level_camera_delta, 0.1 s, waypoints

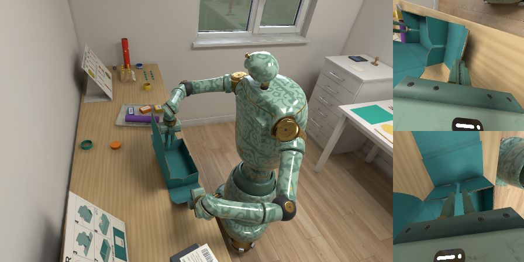R -90 892 1024, -1 100 -1, 94 1 33, 19. L 42 905 661, -23 72 66, 25 70 -67, 2. Base. Camera 972, 4 62 78, 100 -6 0

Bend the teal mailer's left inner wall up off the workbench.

R500507501501501499501 L490484527456500484498 B500500500
